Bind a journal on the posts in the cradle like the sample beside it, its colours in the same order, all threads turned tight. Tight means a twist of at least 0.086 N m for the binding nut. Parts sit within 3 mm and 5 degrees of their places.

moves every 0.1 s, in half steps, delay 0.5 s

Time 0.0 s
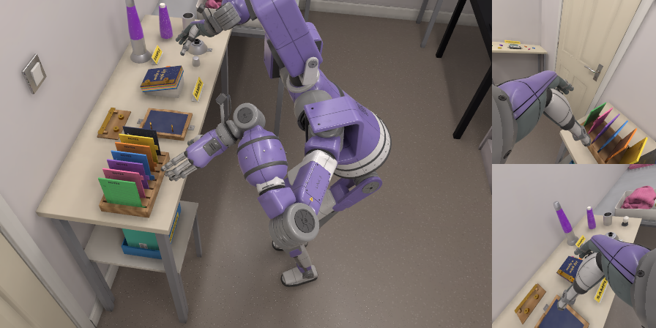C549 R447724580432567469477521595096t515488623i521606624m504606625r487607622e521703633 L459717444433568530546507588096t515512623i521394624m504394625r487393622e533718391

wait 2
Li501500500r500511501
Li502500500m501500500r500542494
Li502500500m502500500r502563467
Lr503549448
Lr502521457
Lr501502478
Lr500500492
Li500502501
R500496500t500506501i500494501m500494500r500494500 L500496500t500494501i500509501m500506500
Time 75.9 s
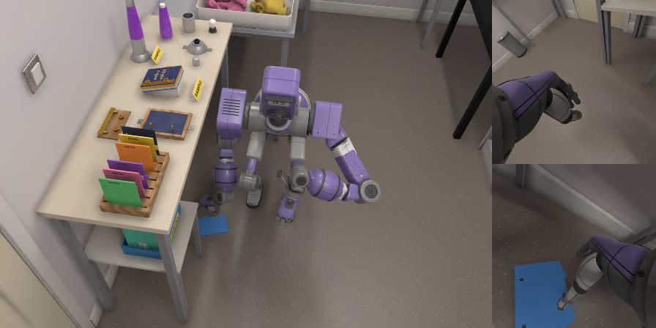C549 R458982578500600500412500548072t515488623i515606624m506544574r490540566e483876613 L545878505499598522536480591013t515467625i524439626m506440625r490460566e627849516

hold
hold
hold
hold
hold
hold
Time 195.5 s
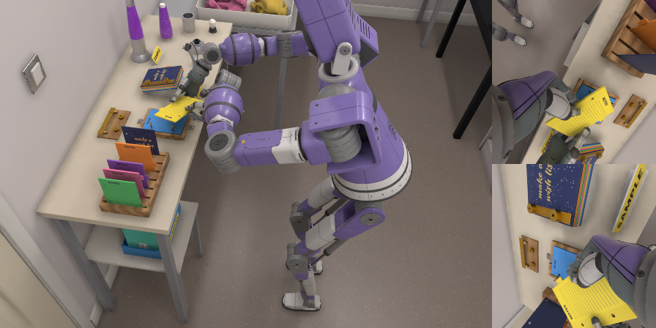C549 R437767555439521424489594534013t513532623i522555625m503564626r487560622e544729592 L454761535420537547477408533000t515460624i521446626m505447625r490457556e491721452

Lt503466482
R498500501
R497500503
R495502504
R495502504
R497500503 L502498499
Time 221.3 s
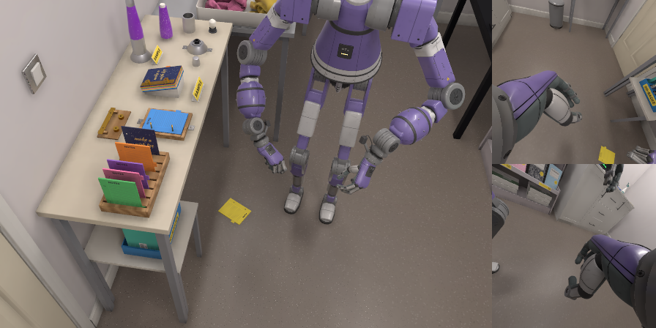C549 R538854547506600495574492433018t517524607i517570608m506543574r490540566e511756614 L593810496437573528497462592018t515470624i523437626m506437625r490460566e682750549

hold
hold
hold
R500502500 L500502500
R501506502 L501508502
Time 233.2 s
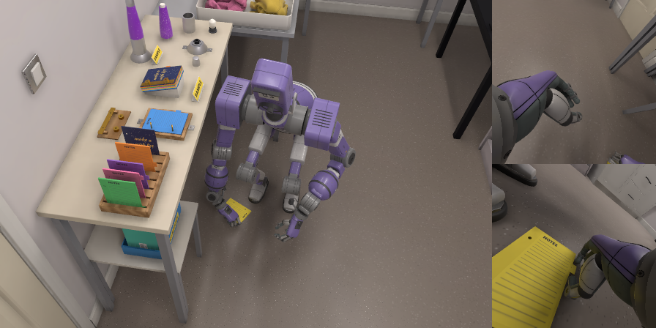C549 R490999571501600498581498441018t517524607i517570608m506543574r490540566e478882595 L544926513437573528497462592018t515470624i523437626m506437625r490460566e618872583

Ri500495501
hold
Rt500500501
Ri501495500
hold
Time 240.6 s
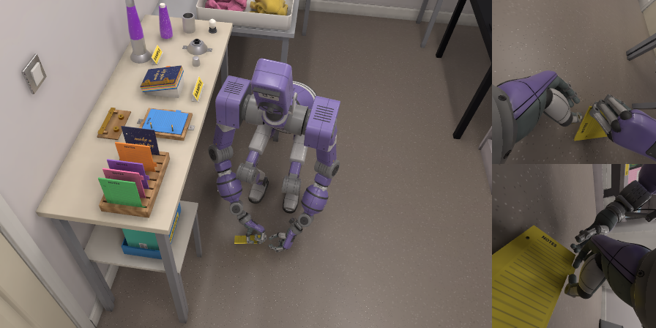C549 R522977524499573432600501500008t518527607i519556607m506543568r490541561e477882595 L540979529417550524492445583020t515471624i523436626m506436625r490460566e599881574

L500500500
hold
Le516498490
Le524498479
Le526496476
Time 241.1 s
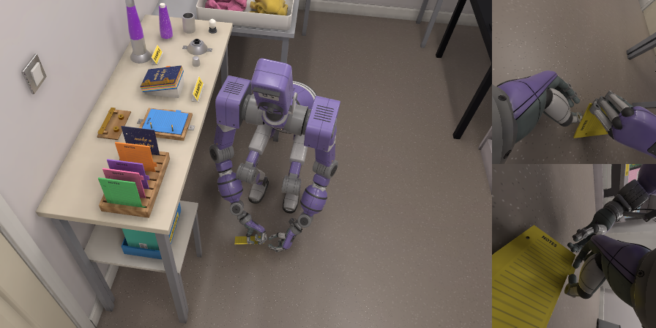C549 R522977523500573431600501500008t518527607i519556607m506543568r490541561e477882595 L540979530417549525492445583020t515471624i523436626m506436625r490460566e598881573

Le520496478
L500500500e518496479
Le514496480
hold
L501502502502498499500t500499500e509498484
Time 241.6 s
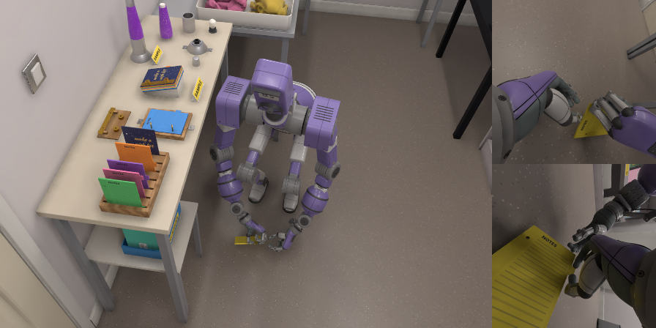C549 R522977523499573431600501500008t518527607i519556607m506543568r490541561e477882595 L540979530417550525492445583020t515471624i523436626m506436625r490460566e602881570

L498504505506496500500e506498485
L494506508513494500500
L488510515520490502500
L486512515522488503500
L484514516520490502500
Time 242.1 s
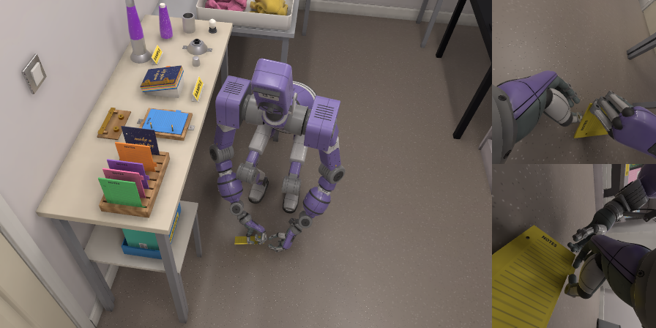C549 R522977523500573431600501500008t518527607i519556607m506543568r490541561e477882595 L540979530417549524491445583020t515471624i523436626m506436625r490460566e605880566

L479514513515494501500
L477514512
L474512509
L474512509
L473512507
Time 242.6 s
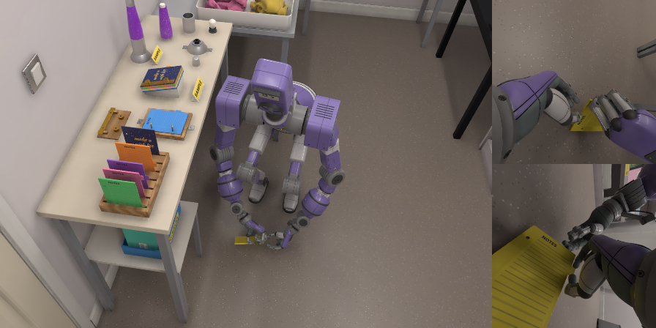C549 R522977523499573431600501500008t518527607i519556607m506543568r490541561e477882595 L537982533414545525486432572019t515470624i523436626m506436625r490460566e604880562

L481512506
L486508503
hold
hold
L500500500t500499500i500503500m500502500
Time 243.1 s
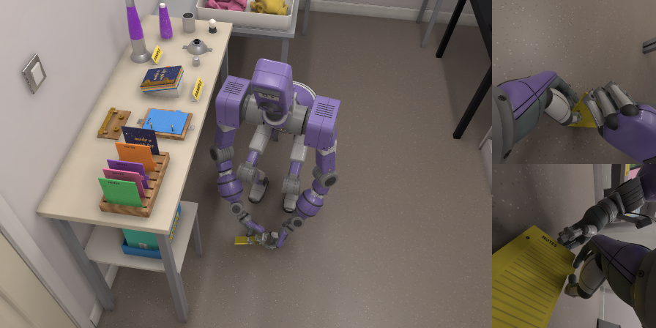C549 R522977523500573431600501500008t518527607i519556607m506543568r490541561e477882595 L530985536413543525485430570019t515470624i523436626m506436625r490460566e595882562

Lt500495500i500506500m500505500
Li500506500m500505500
Lt500495500i500506500m500506500
Lt500496500i500506500m500506500
Lt500496500i500507500m500506500
Lt500496500m500506499
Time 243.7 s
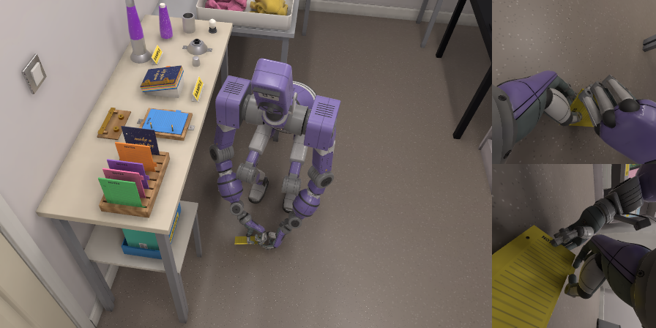C549 R522977523500573431600501500008t518527607i519556607m506543568r490541561e477882595 L528986536414543525485430570017t515469624i523437626m506437626r490460566e592883562

Lt500496499i500504499m500502499
Lt502482493i498509496m499507496r500500498
Lt504470485i496515492m499512492r500500497
Lt505467482i495517491m499515491r500500497
Lt504468483r500500497
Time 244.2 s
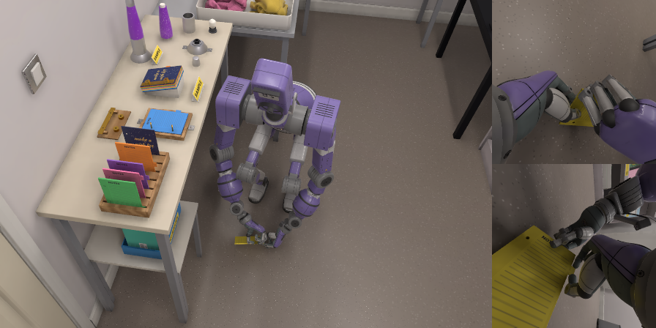C549 R522977523499573431600501500008t518527607i519556607m506543568r490541561e477882595 L528986536414544525485430570002t515463625i524446627m506446626r490460566e592883562

Li494518491m498516491r500500497
Li492518492r500500497
Lr500500497
hold
Li494519491r500499497
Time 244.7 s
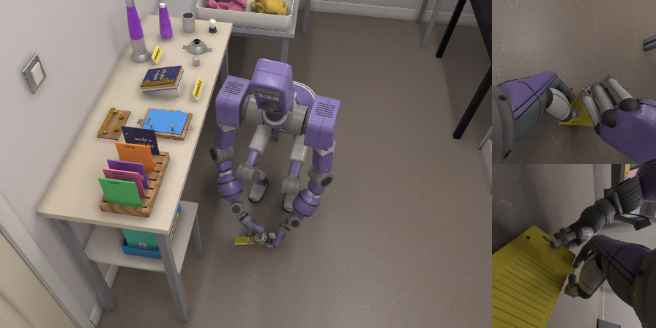C549 R522977523500573431600501500008t518527607i519556607m506543568r490541561e477882595 L528986536414544525485430570000t515461624i526448625m505447625r490460563e592883562

hold
hold
Rt500501499i500498499 Lr500499499
Rt500501500i500499500
Rt500499500i500501500
Rt500498500i500502500 Lt504468483r500499499
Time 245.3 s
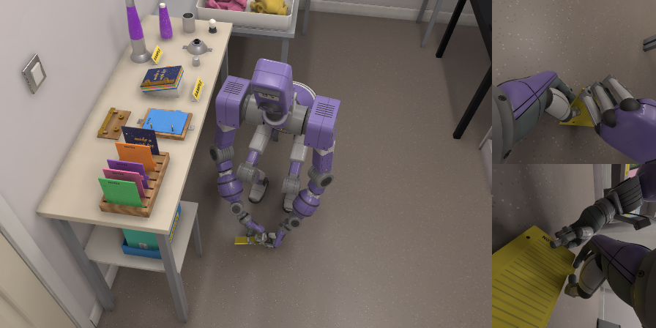C549 R522977523499573431600501500008t518527607i519556607m506543568r490541561e477882595 L528986536414544525485430570000t515461624i525448626m507447625r490459557e592883562

Rt500497500i500503500
Rt500497500i500503500
Rt499495501i499508500m500500502r500500501
Rt499497500i498508500m500500504r500499503
Rt500500499m500500504r500499504
Rt500503499i499503500m500500503
Rt500504500i500501500m500500502
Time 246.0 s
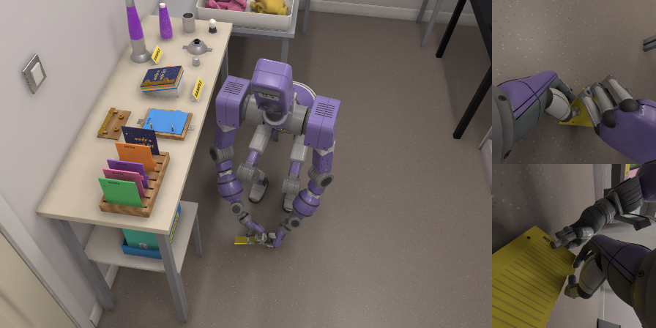C549 R522977523499573431600501500013t517524607i519559607m506543568r490541561e477882595 L528986536414544525485430570000t516461624i525448626m507447625r490457555e592883562

Rt500504500
R500498500r500500501
R501494497m500500501
R499490492
R497482486
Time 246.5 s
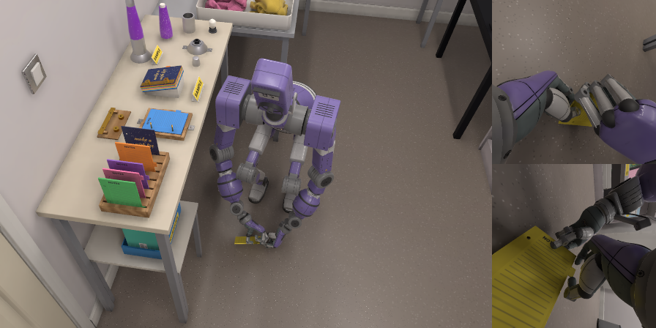C549 R522977523499573432600501500018t517523606i517568608m506543573r490540565e477882595 L528986536414544525485430570000t516461624i525448626m507447625r490457555e592883562

R494476481
R488472477 Lt505468483i494520490
R480470471
R474468467501502497500
R469468466501504496500 L502498499t505468484m498515492
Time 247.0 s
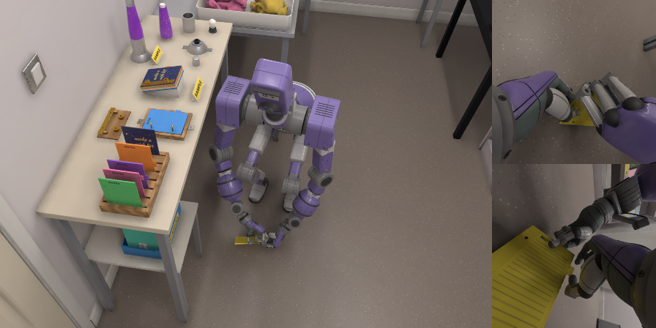C549 R522974522499573431600501500015t517526606i517568608m506543574r490540566e475881594 L528986536414544525485430570000t516461624i525448626m507447625r490457555e592883562

R464472470501510489500 L501492497
R461476478500518483500 L505486496
R456480483503526478500 L506476494
R456484488502530474500 L508468491
R454484488501532472500 L509462489
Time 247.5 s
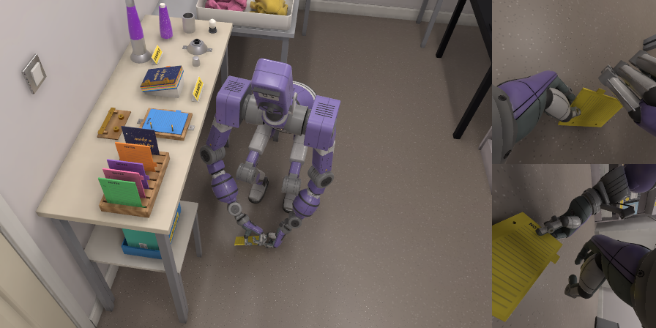C549 R518967515499573432600500499014t517526606i517568608m506543574r490540566e464878589 L528986536414544525485430570000t516461624i522447626m507448625r490457555e592883562

R456484490502530474500 L509462489498502501500
R454484490503532472500 L509462484496506499500
R456484490503532472500 L506466479491512499500
R456484490503532472500 L505468473487520498500t504467484m501513493
R459484491502532474500 L507470470483524500500
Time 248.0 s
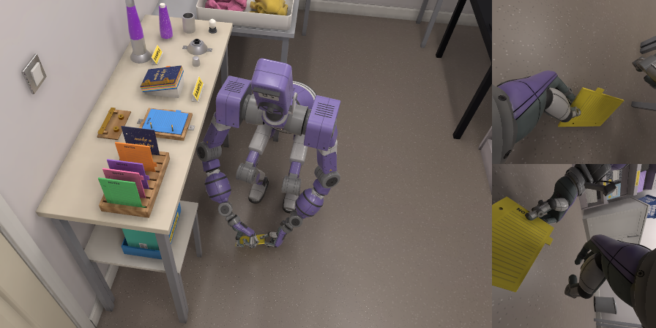C549 R507962510499574433596482479014t517526606i517568608m506543574r490540566e464878596 L530980535414544525485430570000t515461624i522447626m504449625r490457555e604880560

R461486490501532472500 L508470468480526498500
R468486492501532472500 L506470468480528498500
R473484490503532472500 L504470467480528498500
R477482493503532472500 L504470469480526496500t504467483m503513492
R476484491504530473500 L507470470482526496500
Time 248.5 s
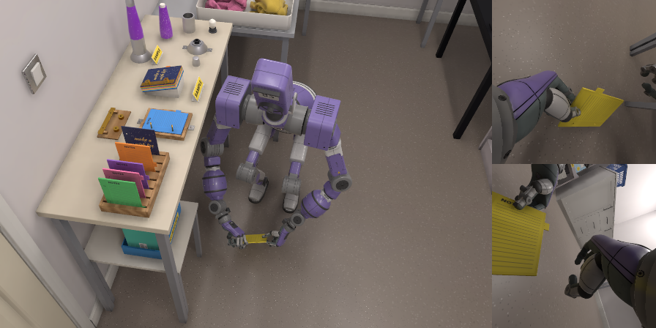C549 R495957507500577436579461453014t517526606i517568608m506543574r490540566e467879601 L532971530417547531492436576000t515461624i522447626m502449625r490457555e614875550

R477486493504530473500 L506470468482526498500
R476484491501532472500 L506470468482526498500t502467483m497511494
R477484493502532474500 L505470471480526498500
R478484493502530474500 L504470469480526496500
R481486494501526478500 L505472471482526496500t505468483m501514492
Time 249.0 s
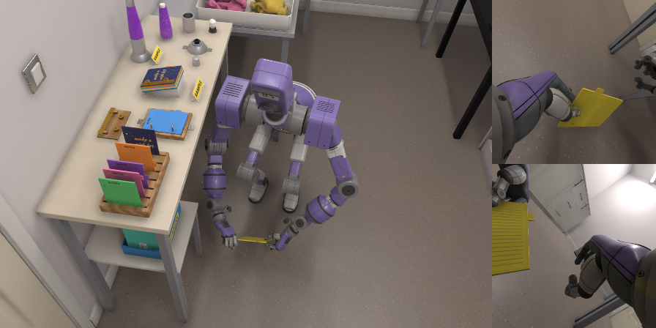C549 R486953505502578438547444431014t517526606i517568608m506543574r490540566e471879605 L534963521429557541512452587000t515461624i522447626m508449625r490457555e618869537

R484492497502520482500 L504470467480528498500
R490494497501512489500 L505470471482526498500
L505470471482526498500
L506470468480526496500
L507470470480526496500
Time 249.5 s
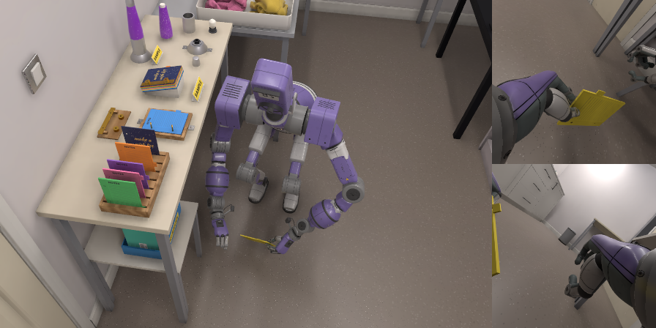C549 R481949503504579439515439422014t517526606i517568608m506543574r490540566e477880608 L536957514440566545529466589000t513461624i522448626m503448625r490457555e621862525

L505470471482526498500
L505470471482528498500
L505470471480528496500
L505470471480526496500
L505470471482526496500
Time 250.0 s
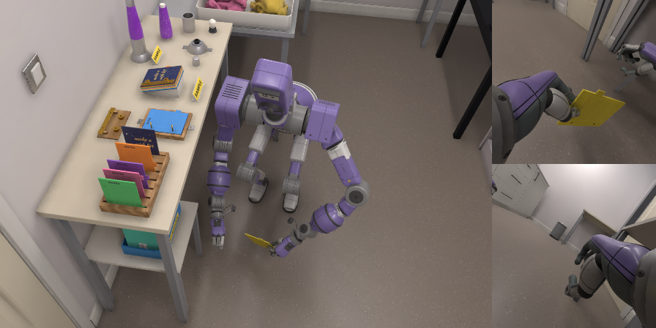C549 R479948503505579439505438421014t517526606i517568608m506543574r490540566e478880609 L538949505454577545551482584000t513461624i522448626m503448625r490457555e622853516

L505470471482526498500
L503470472480526498500
L505470473480526496500
L505470471482526496500
L505470471482526496500
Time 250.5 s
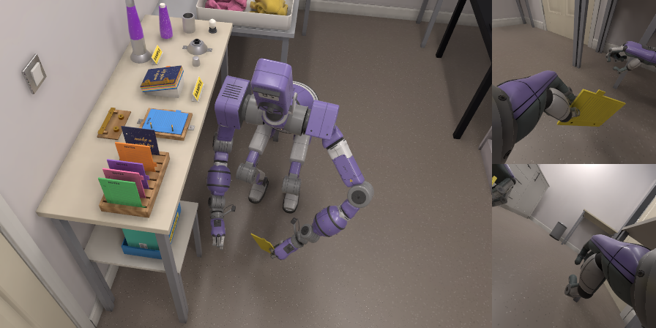C549 R479948503504579439505438421014t517526606i517568608m506543574r490540566e478880609 L540942498466585541568493573000t513461624i522448626m503448625r490457555e622845508

L505470473482526498500
L505470473480526498500t504468484
L505472473480526498500
L504474475482524496500
L505476477484522497500
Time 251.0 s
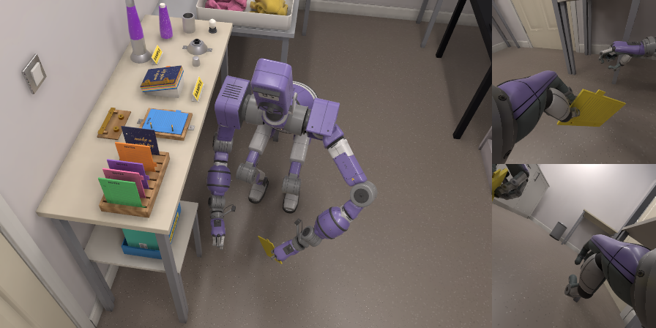C549 R479948503504579439505438421014t517526606i517568608m506543574r490540566e478880609 L541935491477592532583501555000t513461624i522448626m503448625r490457555e622838504

L503482484489516498500
L503490490493510498500
L501494496
hold
hold
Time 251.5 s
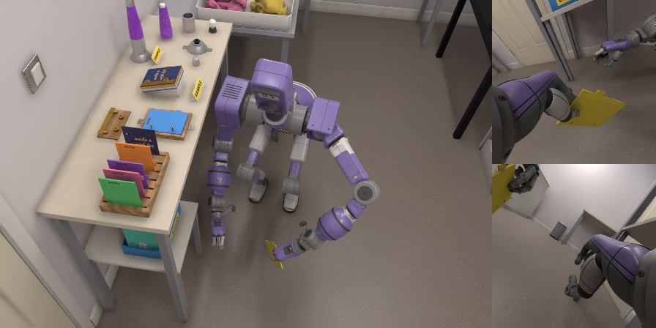C549 R479948503505579439505438421014t517526606i517568608m506543574r490540566e478880609 L543927482487597519595507531000t513461624i522448626m503448625r490457555e623834503

hold
B500501500
B501503500
B502507500
B504512500
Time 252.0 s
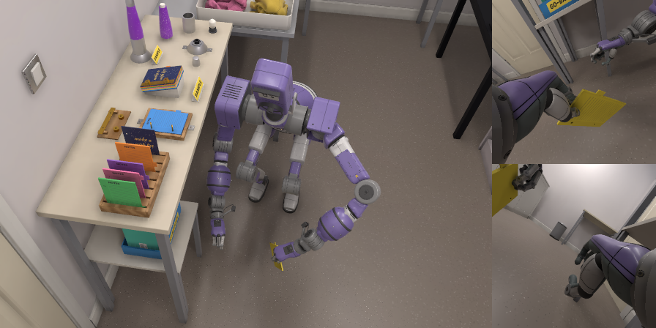C549 R479948503505579439505438421014t517526606i517568608m506543574r490540566e478880609 L544925481488598516596507527000t513461624i522448626m503448625r490457555e624833503

B505516500
B507520500
B508523500
B509526500
B510530500
Lt503468484i496521490m501515492 B511533500
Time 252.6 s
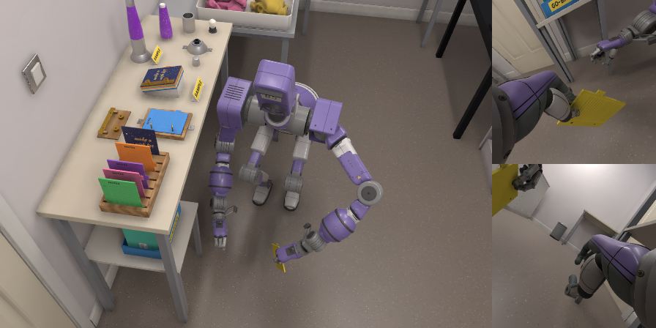C549 R483948500505579439505438421014t517526606i517568608m506543574r490540566e482880606 L548925478488598516596507527000t513461624i522448626m503448625r490457555e628833500

B511535500
Lm500514492 B511536500
L500500500i495518490m497513493 B512538500
B513539500
Lt505468483i495517491m498516491 B514540500
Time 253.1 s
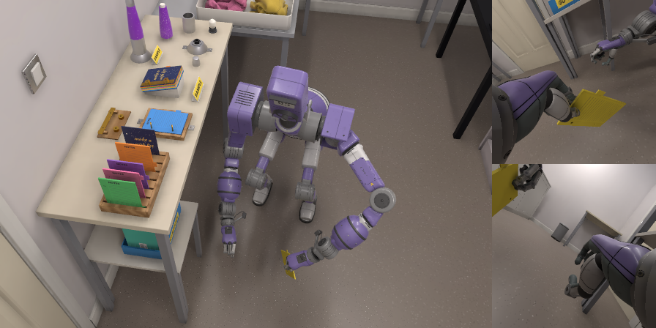C549 R495948491504579439505438421014t517526606i517568608m506543574r490540566e494880597 L560925469488598516596507527000t513461624i523448626m505447625r490457555e640833491

B513539500
B513539500
Lt507468484m498517490 B512538500
B512536500
B511534500
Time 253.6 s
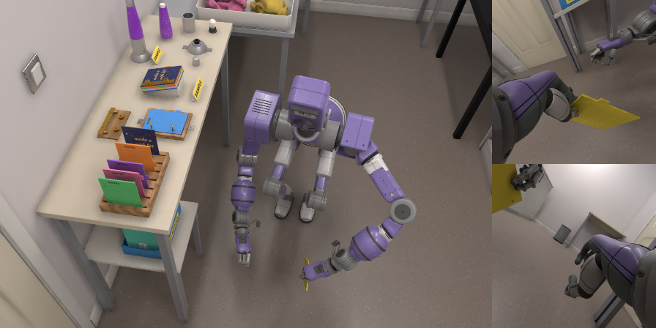C549 R514948477504579439505438421014t517526606i517568608m506543574r490540566e512880584 L579926455488598516596507527000t511461624i523451625m507445626r490457555e657833478

Lt508468484m499518490 B511532500
B510530500
B509527500
B507523500
Lt509467483m499518489 B506520500
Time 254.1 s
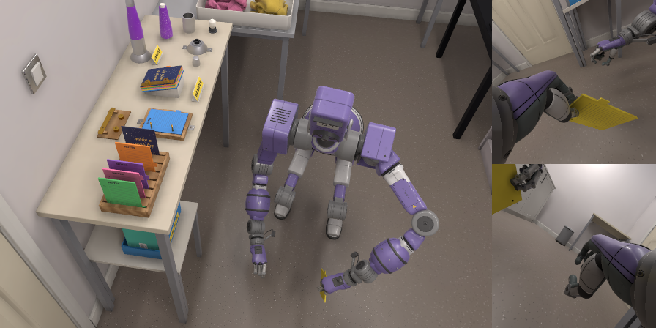C549 R529948466504579439505438421014t517526606i517568608m506543574r490540566e528880572 L594926445488598516596507527000t511461623i523451625m506446626r490457555e674833466

B505516500
B504512500
Lm497517490 B503508500
hold
hold
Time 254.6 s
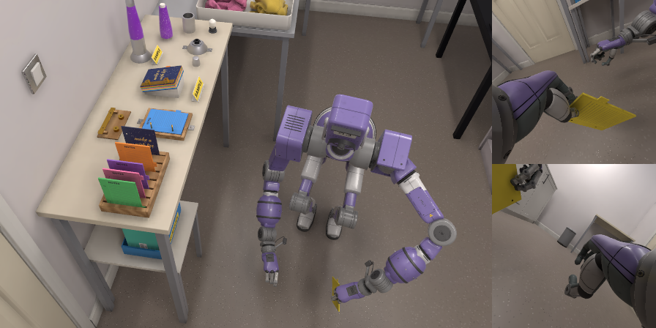C549 R541948458504579439505438421014t517526606i517568608m506543574r490540566e540880564 L605926436488598516596507527000t512461624i523450625m506446626r490457555e685833458

Lt510467483
hold
hold
L500498500
R500496500 L500496500e504502505
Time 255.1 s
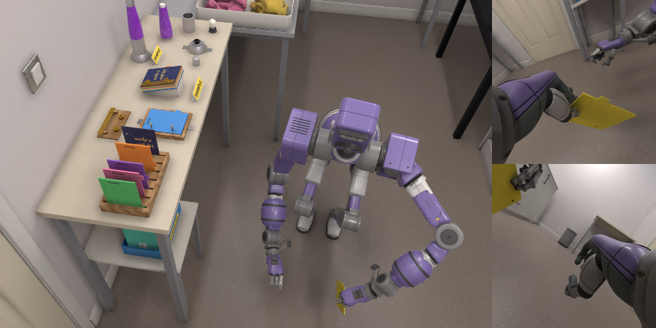C549 R544948455504579439505438421014t517526606i517568608m506543574r490540566e543880562 L608926434488598516596507527000t512461624i523450625m506446626r490457555e688833456

R500488500e497492503 L500490500e508504512
R500482500e498486505 L501482502e510500516
R500474500e498480505 L501474502e510492516
R500468500e496474506 L500468500t510467483m499518489e507486514
R500460500e496468506 L500460500e508480516
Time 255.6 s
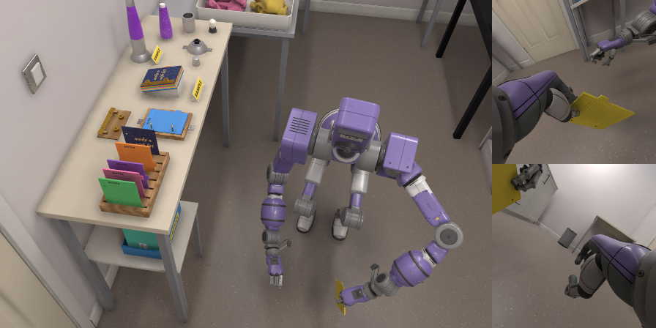C549 R544948456504579439505438421014t517526606i517568608m506543574r490540566e543880562 L608925434488598516596507527000t513461624i524450625m506446626r490457555e688833456

R500454500e496462508 L500452500e508474516
R500448500e496460508 L500448500e506470517
R499444498e494456508 L499444498e506466517
R499450498e497458503 L500450500500500500500e503466516
R499450498498500501500e499456503 L499450498e501466515
